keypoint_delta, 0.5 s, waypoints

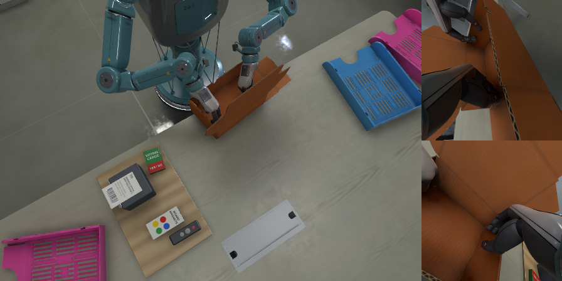R 2 928 434, 5 99 -10, 62 -11 -78, 27, tips 15 26 124, 21 67 126, 4 70 126. L 166 976 551, 40 89 -21, 43 2 90, 0, tips 13 -39 124, 19 -50 125, 2 -53 125. Base. Camera 1744, 0 94 33, 100 0 0

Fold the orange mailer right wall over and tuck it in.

R516546501466494488466502498t500499500i500500500m500499499 L504517499499500504500501504t506470486i501516492m503512494 B500500500
